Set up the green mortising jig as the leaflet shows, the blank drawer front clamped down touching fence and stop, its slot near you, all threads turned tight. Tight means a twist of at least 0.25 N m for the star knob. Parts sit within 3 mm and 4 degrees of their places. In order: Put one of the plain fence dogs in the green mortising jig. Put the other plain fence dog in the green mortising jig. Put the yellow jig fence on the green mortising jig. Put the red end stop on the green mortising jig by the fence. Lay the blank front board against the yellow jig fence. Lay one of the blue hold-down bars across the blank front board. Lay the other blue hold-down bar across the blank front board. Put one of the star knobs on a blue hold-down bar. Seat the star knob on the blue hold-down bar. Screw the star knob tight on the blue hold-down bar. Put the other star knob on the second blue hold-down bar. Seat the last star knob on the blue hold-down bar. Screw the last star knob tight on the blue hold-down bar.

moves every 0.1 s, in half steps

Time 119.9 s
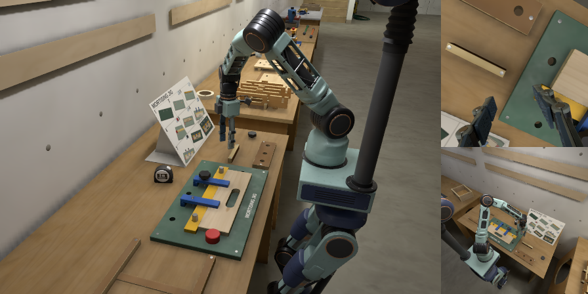C528 R509665567500600500544500410064e531545498

R544502596500412500500
R546502597502410501500
R545502594502412501500
R547504595503410499500
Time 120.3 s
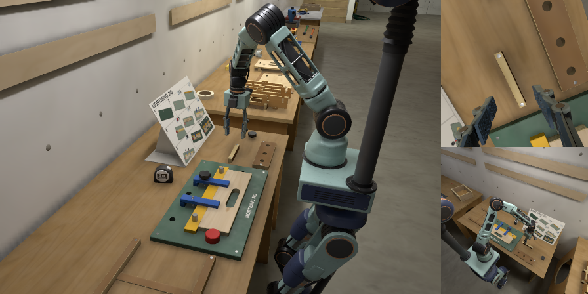C528 R520665591500600500594500465064e534543519

R545504594501412498500
R545504594500412500500e520512581
R547504595500410500500e525516581
R547504595502410501500e530516579
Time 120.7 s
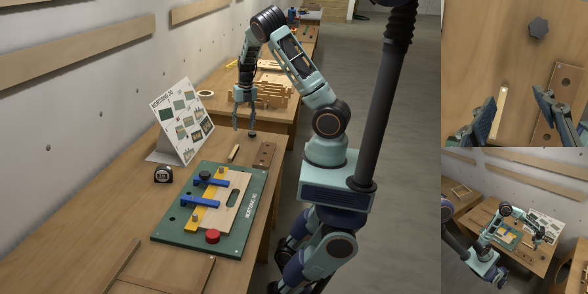C528 R529666609500600499597500523064e539546538

R545502594502412501500e533520579
R543504593502414501500e535524575
R542508588500416500500
R538514581500424500500
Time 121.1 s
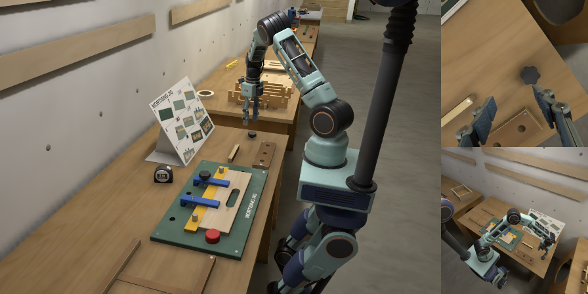C528 R539668631500600499557501582064e546552555

R528532558502446501500
R518550534502466501500
R506548514502484501500
R500536504
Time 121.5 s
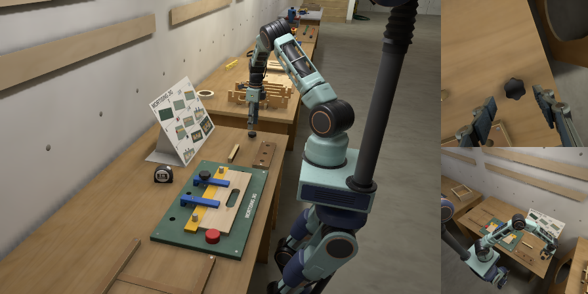C528 R542677638500600499538501593064e550559565

R499520497
R501508498
hold
hold
R499510502
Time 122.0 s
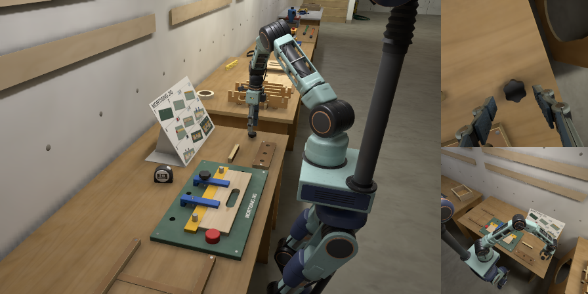C528 R542679638500600500538500593064e550560566

R499522502
R499532502501500498500
R500532500
R500528500
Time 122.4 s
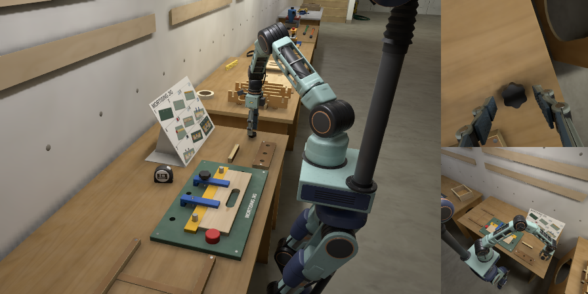C528 R542684639501600500538500593064e548563568

R502520501
R500512500
hold
R500502500
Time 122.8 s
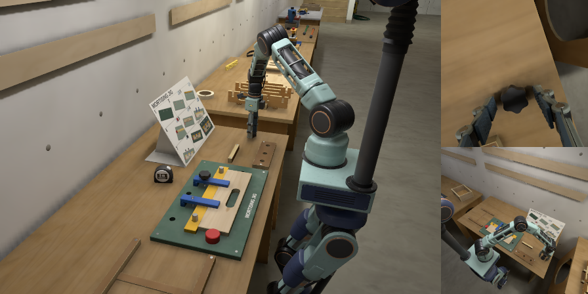C528 R542688639500600500538500593064e548565569

R500500500500500500460
R500500500500500500460
R500500500500500500460
R500500500500500500460
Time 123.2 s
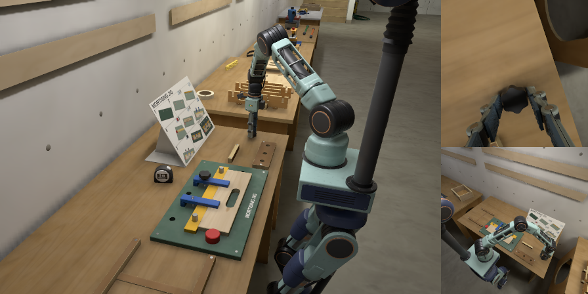C528 R542688639500600500538500593041e548565569

R500500500500500500460
R500500500500500500490
R500500500500500500490
R500500500500500500490
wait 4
R500492500
R500482500
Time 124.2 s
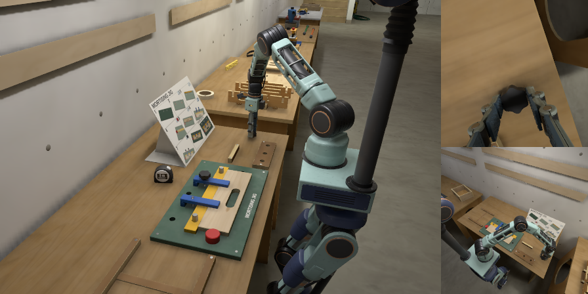C528 R542687639500600500538500593041e548564569

R500460500
R499438497
R495416488500492500500e505454464
R488412471500480500500e507446454
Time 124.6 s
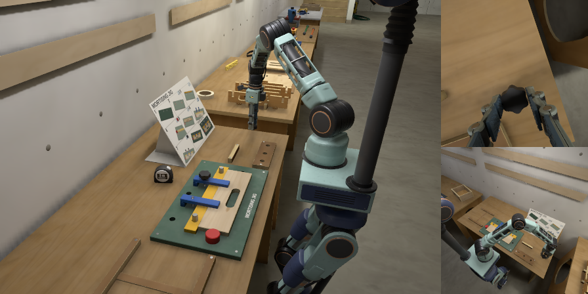C528 R542674638500600501536499593041e550557564

R476430447498460499500e510442447
R468456424498444499500e512444443
R461480411498434499500e510450442
R457496402498428499500
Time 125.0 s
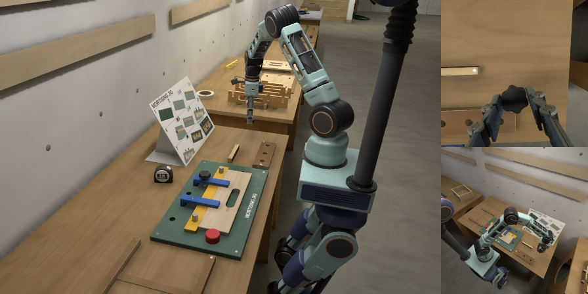C528 R536664622500600501497499600041e552545551

R458502401498426499500
R457502398497424501500
R457502398497424501500
R456502400498426499500
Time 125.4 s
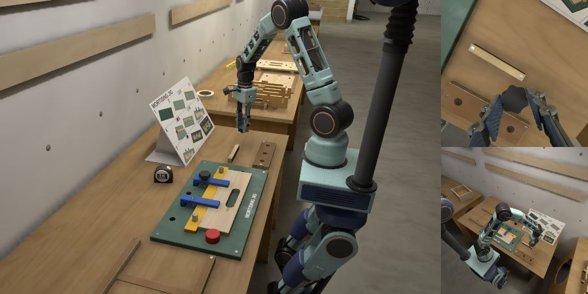C528 R526664600500600500443500582041e556537540

R456502400498426499500
R456500400500426500500
R458500401499428502500
R458502401497426501500
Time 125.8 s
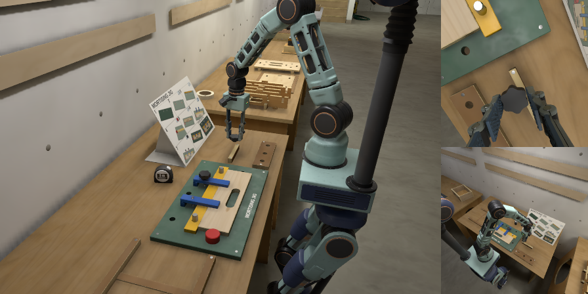C528 R517664578500600501408500539041e559532531

R458502401498426499500
R456502400498426499500
R458502401497428501500
R458502401497428501500e493496471
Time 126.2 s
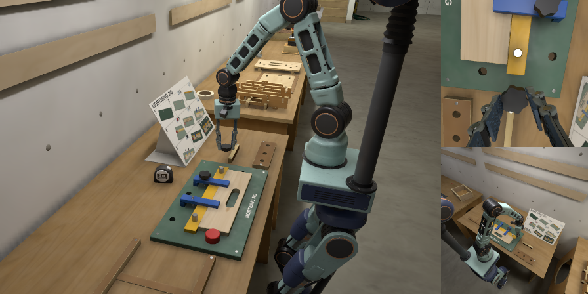C528 R509665558501600501400501490041e559530526

R456500400499426502500
R455500397499424502500
R458502401498426499500
R458502401498426499500
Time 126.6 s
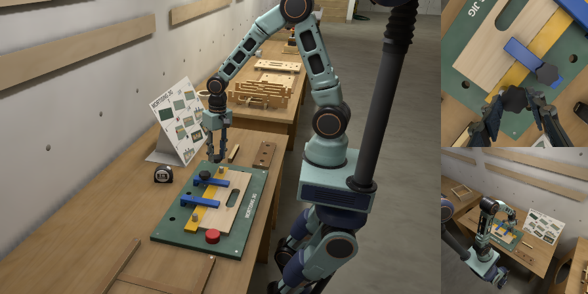C528 R499665534500600501426501433041e556530520

R454502399497426501500
R456502400499428502500
R458502401499426502500
R458502401497426501500
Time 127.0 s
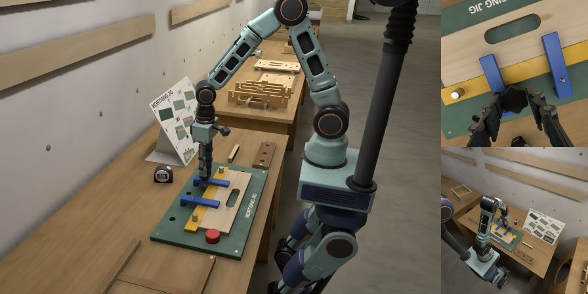C528 R489665511500600501474501403041e550532517

R459506403498430499500e459522501
R463512412500436500500e453530516
R473518440499454502500e461528522
R486520467497476501500e473522522
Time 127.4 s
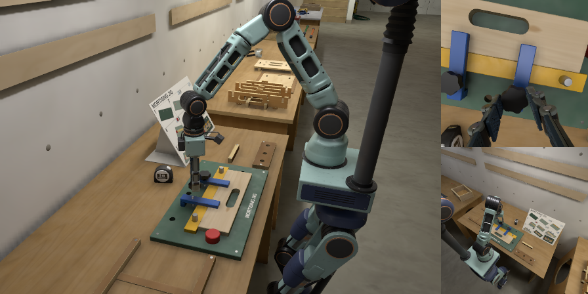C528 R481668493500600501520501402041e540538518

R495512488497490501500e485514515
hold
hold
R500500500
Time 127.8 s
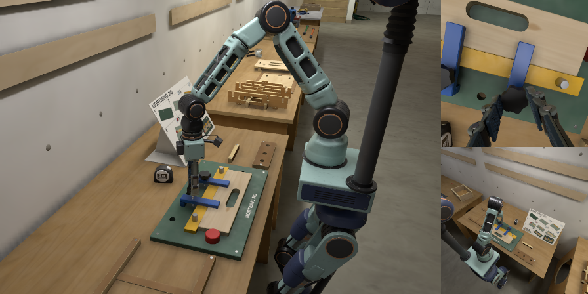C528 R481669492500600500525500403041e539540520

R500502500
R499510502500502500500
R498516504e490510510
R496516503499502502500e490512515
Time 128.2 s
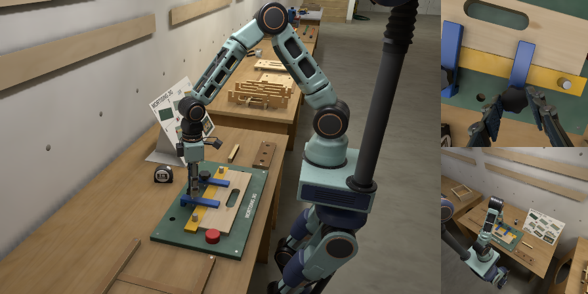C528 R480671492500600500524500403041e537541521

R497512501e493508512
R500508500e494506506
R502508501
R500506500
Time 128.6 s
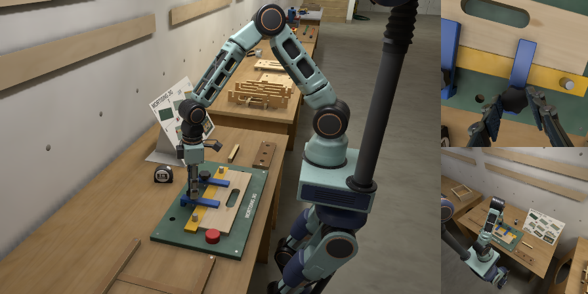C528 R480674492499600499524500403041e536542523

R500504500500504500500
R500502500500528500500
R500502500500556500500
R500502500500582500500
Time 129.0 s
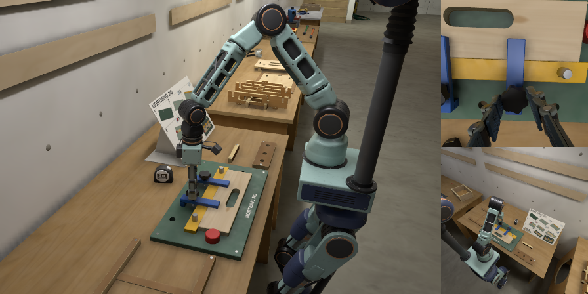C528 R480674492499600499495499400041e536542521

R500502500498600499500
R500502500498608499500
R500502500498608499500
R500502500500608500500
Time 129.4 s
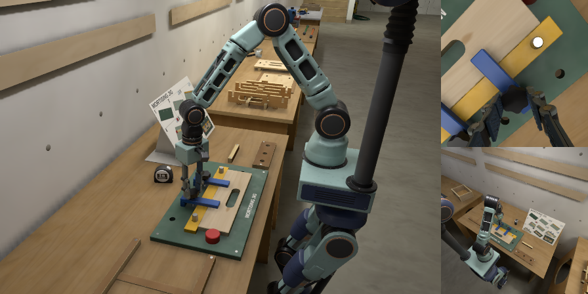C528 R480674492499600500431499427041e537540514

R500502500500608500500
R500502500498610499500
R500502500498608499500
R500502500500608500500
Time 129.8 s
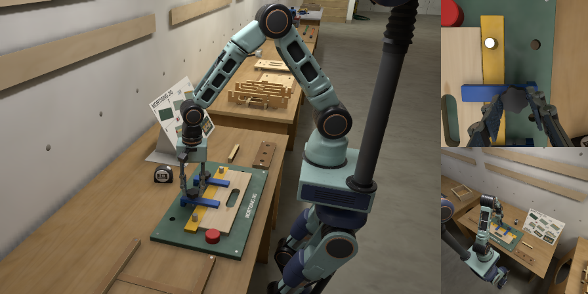C528 R480674492499600499401499511041e538539507

R500502500500610500500
R500502500500608500500e503498461
R500500500501608498500
R500500500499608497500
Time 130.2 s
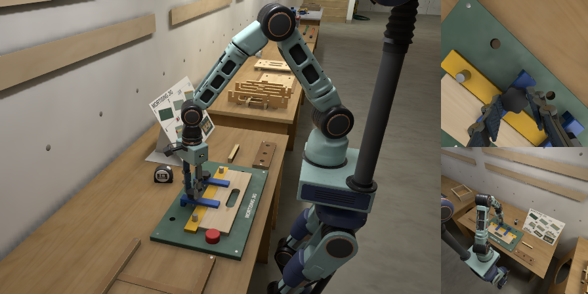C528 R480674492499600500432500574041e539539499

R500500500498608499500
R500500500498608499500
R500500500498610499500
R500500500498608499500
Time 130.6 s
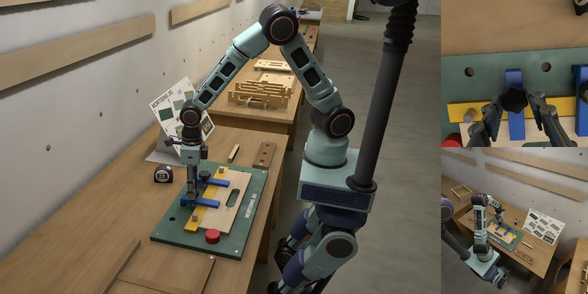C528 R480674492499600500518500598041e539539492

R500500500498610499500
R500500500497608501500e505506464
R500500500497608501500
R500500500497608501500
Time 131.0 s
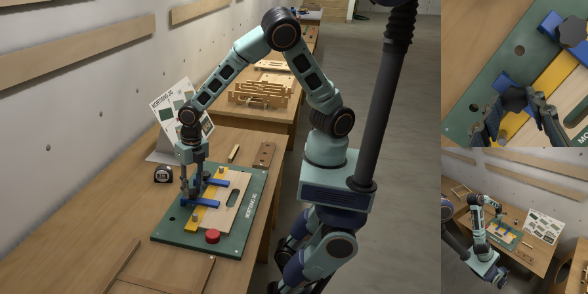C528 R480674492500600500584500554041e540541484

R500500500497608501500
R500500500499608502500
R500500500499606502500
R500498500499608502500
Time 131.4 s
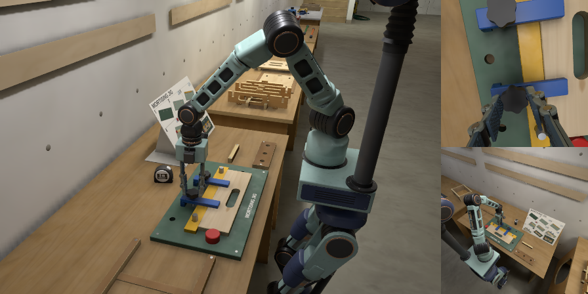C528 R480674492500600499597500475041e541543477

R500498500500608500500
R500498500500608500500
R500498500500608500500e506522451
R500498500500608500500
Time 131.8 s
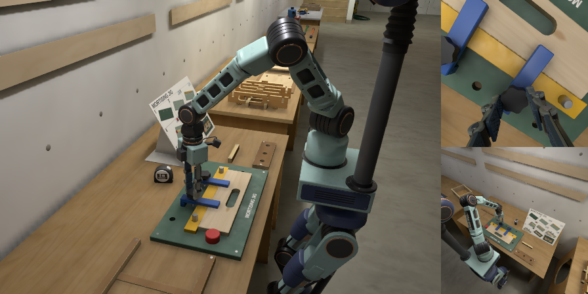C528 R480674492499600499557500418041e542546468

R500498500500604500500e502530449
R498498499498584499500
R498498499498558499500
R498498499498530499500
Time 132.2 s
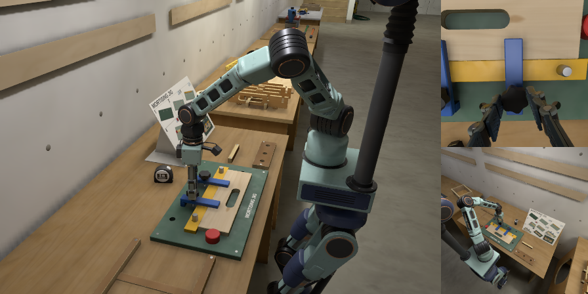C528 R480674492499600500497500400041e542551459

R498498499500510500500
hold
hold
R500498500500500500513
hold
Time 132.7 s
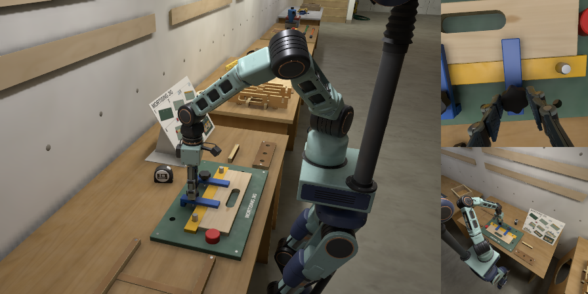C528 R480674492499600500492500400041e542552459

R500498500
hold
R500502500500494500500
R500502500500472500500
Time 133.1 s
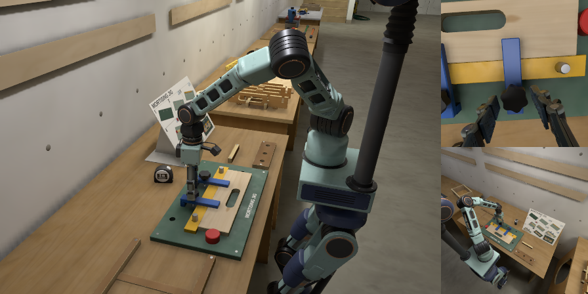C528 R480674492499600500494500400054e542551459

R502500501500446500500
R502500501500422500500
R500500500500406500500
R500500500501400498500
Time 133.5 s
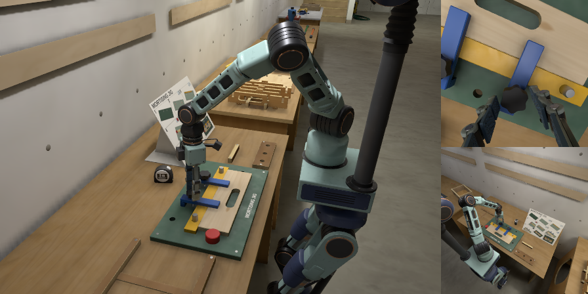C528 R480674492499600499546500411054e542547465

R500500500502396501500
R500500500500396500500
R500498500500398500500
R499500502500396500500e499488531
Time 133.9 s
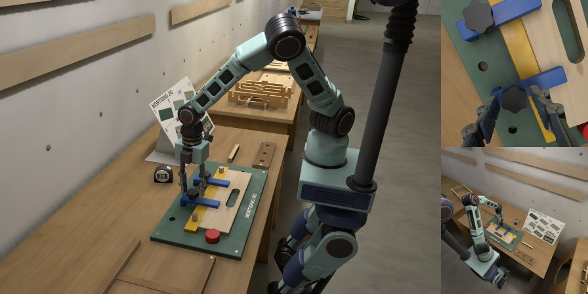C528 R480674492499600500596500470054e541543474

R502500501500398500500
R501500498500398500500
R500500500500396500500
R500500500500398500500
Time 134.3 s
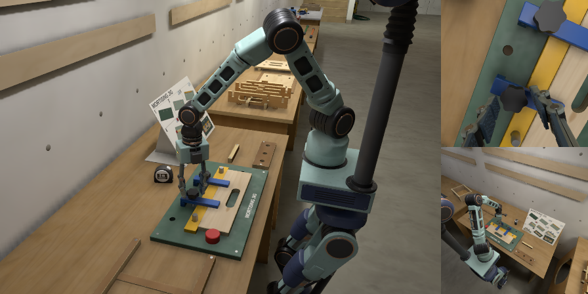C528 R480674492500600500589501546054e540541481

R500500500500398500500
R500500500500398500500
R500500500500398500500
R500500500500396500500
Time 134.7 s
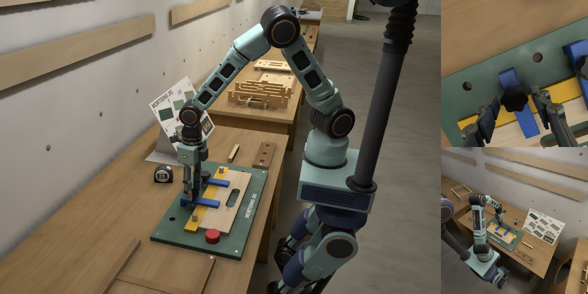C528 R480674492500600500539501592054e540540489

R500500500500398500500
R500500500500398500500
R500500500499398502500
R500500500499398502500
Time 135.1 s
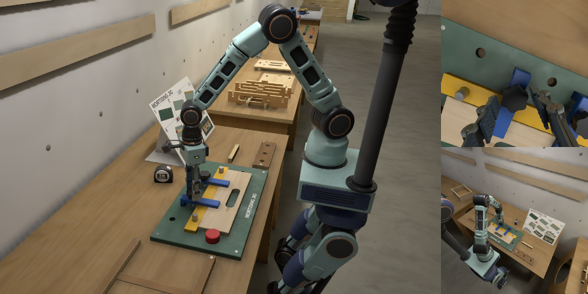C528 R480674492499600499454500589054e539539496

R500500500500398500500e497498523
R500500500502398501500
R500500500502396501500
R502500501500398500500
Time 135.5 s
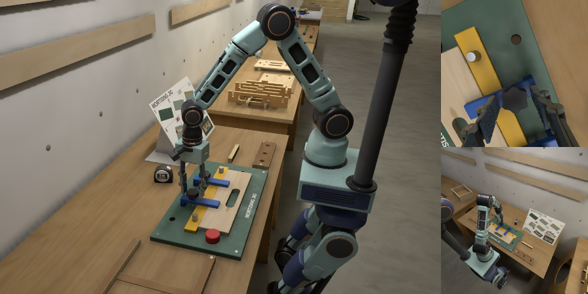C528 R480674492499600500405499531054e538539502

R502500501500396500500
R500500500500398500500
R500500500500396500500
R500502500500398500500
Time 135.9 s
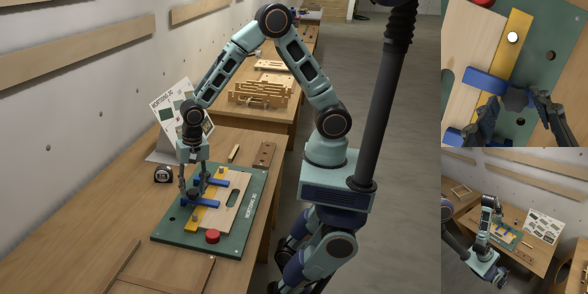C528 R480674492499600499411499455054e538539509

R500502500500396500500
R500500500500398500500
R500498500500402500500
R500500500500420500500e499504520
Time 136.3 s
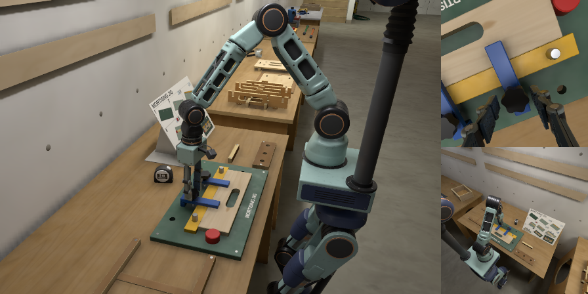C528 R480674492500600500468500405054e536541517

R500502500499444502500
R500500500499472502500
R500500500500492500500
hold
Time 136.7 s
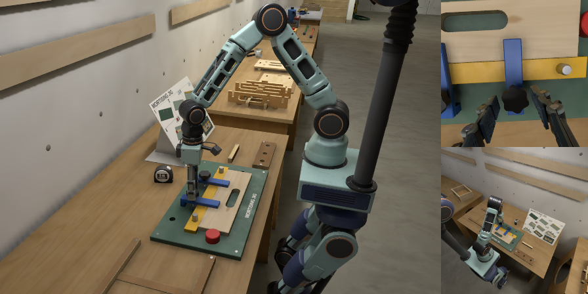C528 R480674492499600499494499400054e536541519

R500500500
R500500500500500500460
R500500500500500500460
R500500500500500500460
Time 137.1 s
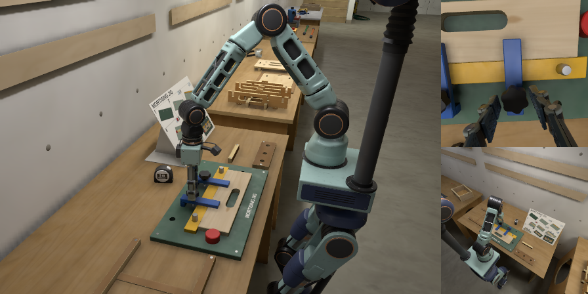C528 R480674492499600499494499400045e536542518

R500500500500500500460
R500500500500500500490
R500500500500500500490
R500500500500506500490
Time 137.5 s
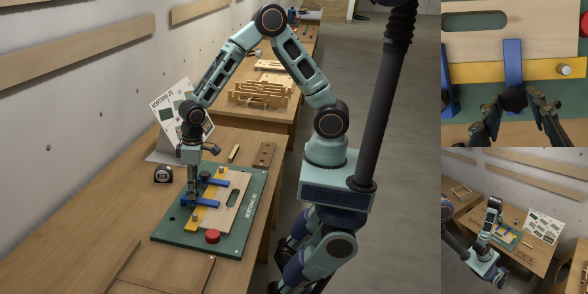C528 R480674492499600499494499400041e536542518

R500500500500528500500
R500500500500554500500
R500500500500578500500
R500500500500596500500
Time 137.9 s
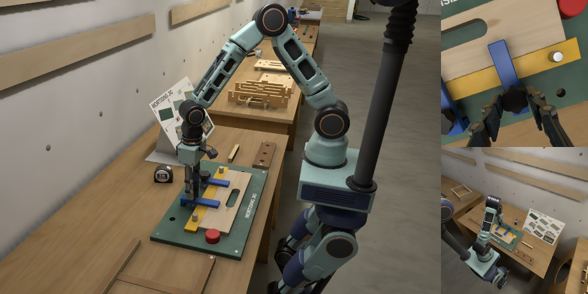C528 R480674492499600499459499409041e537541515

R500500500500604500500
R502500501500602500500
R501500503498602499500
R501500503498602499500
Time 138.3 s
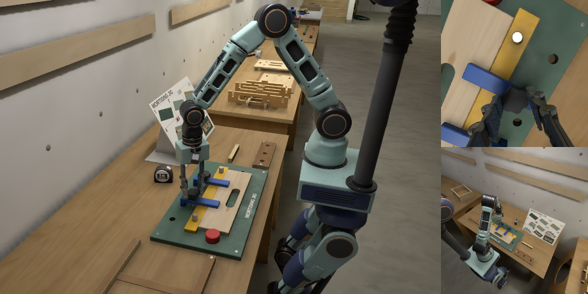C528 R480674492499600499407499464041e537539508

R501500503500604500500
R502500501501604498500
R502500501501604498500
R502500501500604500500e505498462
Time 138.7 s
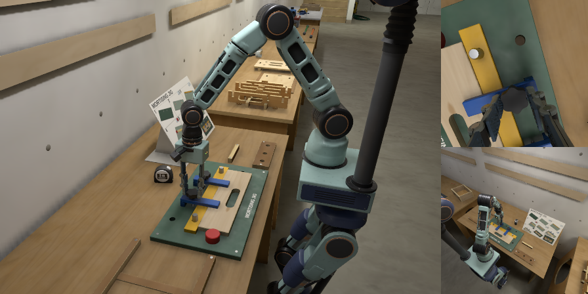C528 R480674492499600499409499541041e538539502

R502500501500602500500
R502500501499604497500
R502500501499604497500
R502500501498602499500
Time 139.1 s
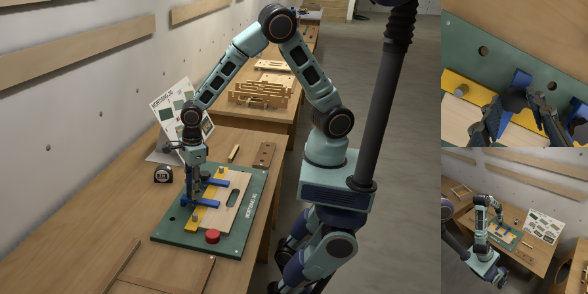C528 R480674492499600500464500593041e539539494

R502500501498604499500
R502500501498604499500
R502500501498604499500
R502500501498604499500
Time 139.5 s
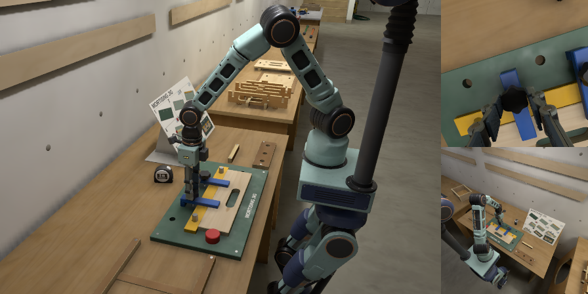C528 R480674492499600500531500595041e540540487

R503500499498602499500e504508463
R503500499497602501500
R503498499497602501500
R503498499497604501500
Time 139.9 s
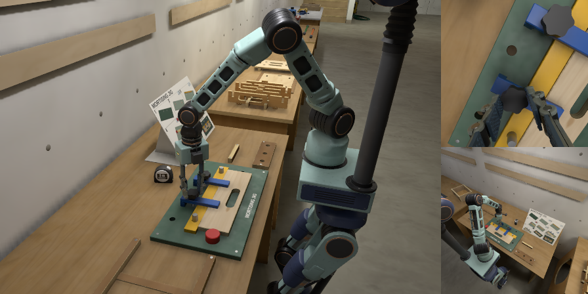C528 R480675492500600500593500536041e540542480

R501498498499602502500
R501498498500604500500
R501498498500604500500
R501498498500602500500
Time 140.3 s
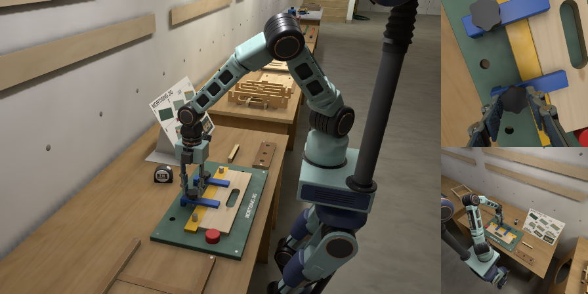C528 R480675492500600499591500459041e541544472

R500498500500602500500e505520457
R500498500500604500500
R500498500500602500500
R498498499500598500500
